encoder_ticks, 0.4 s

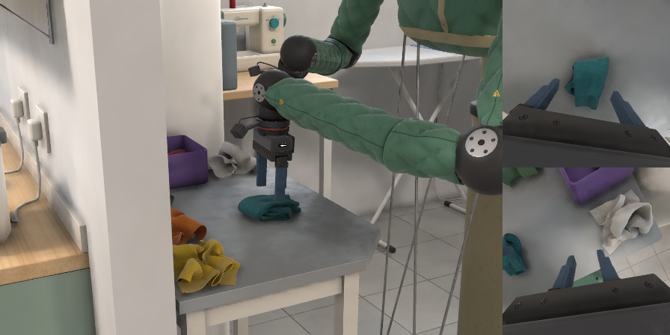R joints -16 45 -25 140 11 -90 60, 421 -278 116, 36 -10 -93, -25 -97 0, 40. L joints 35 24 -73 112 38 -97 71, 528 -49 63, 5 0 -100, -9 -100 0, 96. Torso joints 892. Base. Camera 1179 1256 560, -40 -87 -30, -90 43 -2
1866,2557,1767,3642,2170,1025,2736,40,2448,2323,1216,3323,2476,944,2853,96,892,0,0,2048

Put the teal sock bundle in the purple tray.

1866,2556,1767,3642,2170,1025,2736,40,2429,2317,1211,3281,2480,970,2834,90,892,0,0,2048
